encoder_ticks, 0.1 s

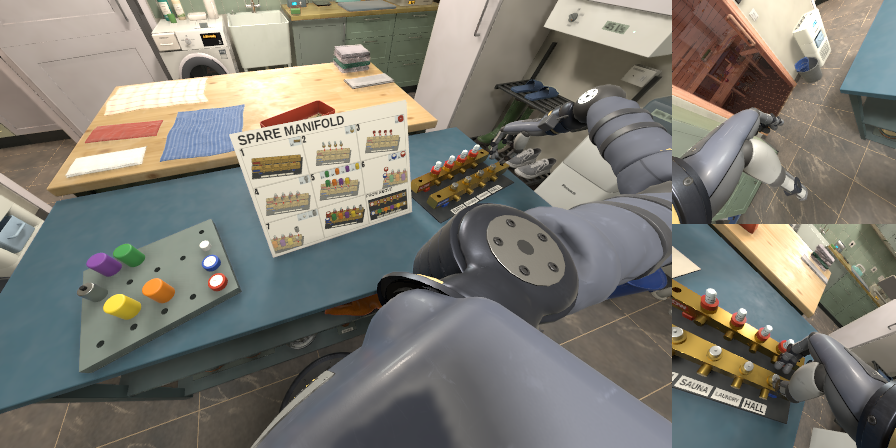R joints 99 123 -93 64 108 -64 -44, 155 -813 108, 0 0 -100, 93 -36 0, 14, tips 15 32 125, 24 60 126, 7 62 126, -10 39 64, -21 39 59. L joints 58 134 -56 123 96 -53 30, 297 558 239, 0 0 -100, -88 -48 0, 96, tips 15 12 123, 21 -106 124, 4 -106 125, -12 -107 122, -28 -104 102. Torso joints 681. Base. Head -45 52. Camera 103 -53 525, 43 -43 -79, -71 -70 0
3176,3445,990,2771,3279,1324,1549,14,15,32,125,24,60,126,7,62,126,-10,39,64,-21,39,59,2707,3575,1414,3448,3137,1447,2392,96,15,12,123,21,-106,124,4,-106,125,-12,-107,122,-28,-104,102,681,0,0,2048,1533,2645

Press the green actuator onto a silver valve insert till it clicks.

3149,3491,1021,2903,3270,1319,1598,47,15,14,125,24,79,126,7,80,126,-10,39,66,-21,39,60,2707,3574,1412,3448,3137,1448,2391,96,15,12,123,21,-106,124,4,-106,125,-12,-107,122,-28,-104,102,681,0,0,2048,1533,2645
